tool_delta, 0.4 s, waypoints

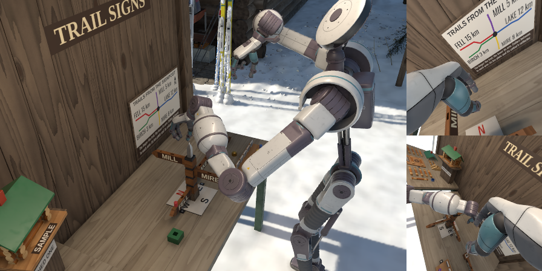R 160 725 1574, -2 100 -1, -98 -2 -19, 34, tips 21 21 153, 21 95 155, 9 55 93. L -132 1069 1593, 0 100 0, 90 0 -43, 26, tips 21 -35 153, 30 -81 155, 6 -81 154. Base. Camera 1347, -2 56 83, 100 3 0

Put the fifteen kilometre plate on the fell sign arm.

R366442534502500494499t499500500i500500500m500500500 L635546563500500500501t500500500i500500500 B500500500
